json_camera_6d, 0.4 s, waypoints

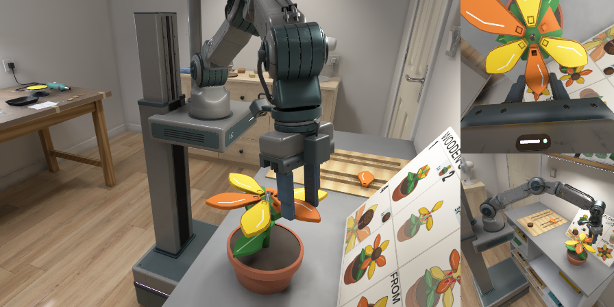R 108 79 467, 10 95 29, 79 -26 55, 44. Base. Camera 460, 0 -91 -41
{"arm": {"position": [0.108, 0.079, 0.467], "rotation": [-0.599, -0.176, 0.781, 0.794, -0.255, 0.551], "gripper": 0.044}, "base": [0.000, 0.000, 0.000]}

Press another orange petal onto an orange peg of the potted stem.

{"arm": {"position": [0.108, 0.089, 0.471], "rotation": [-0.598, -0.176, 0.782, 0.795, -0.255, 0.551], "gripper": 0.032}, "base": [0.000, 0.000, 0.000]}
